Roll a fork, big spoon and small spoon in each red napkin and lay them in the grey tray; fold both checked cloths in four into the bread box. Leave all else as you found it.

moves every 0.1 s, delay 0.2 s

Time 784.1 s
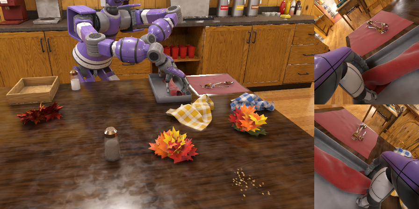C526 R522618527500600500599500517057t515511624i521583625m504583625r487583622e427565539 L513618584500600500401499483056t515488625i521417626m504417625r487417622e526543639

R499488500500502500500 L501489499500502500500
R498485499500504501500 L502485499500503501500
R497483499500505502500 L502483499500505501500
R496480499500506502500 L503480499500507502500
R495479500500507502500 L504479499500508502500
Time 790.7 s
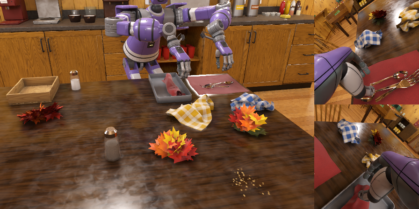C526 R531602539500600499549499413031t515524625i521570625m504570626r487570622e443551576 L587603566500600499460501592031t515476624i521430625m504430625r487429622e604539658

B510541474
B509539475
B509538476
B508537476
B508536477
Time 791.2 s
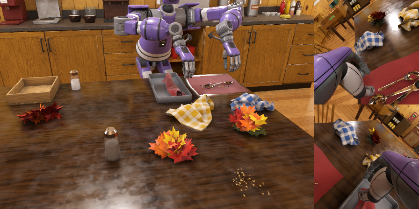C526 R537602540500600499541499409031t515524625i521570625m504570626r487570622e454551585 L595603562500600499469501595031t515476624i521430625m504430625r487429622e622539652

B508535478
B508533479
B507531480
B507530481
B506529482
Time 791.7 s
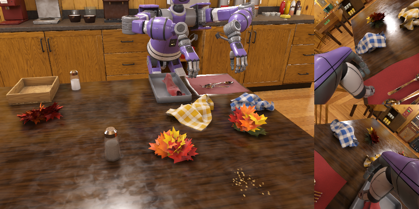C526 R543602540500600499533499406031t515524625i521570625m504570626r487570622e463551593 L602602558500600499477501597031t515476624i521430625m504430625r487429622e637539645

B506528482
B505525484
B505523486
B505520487
B504519488
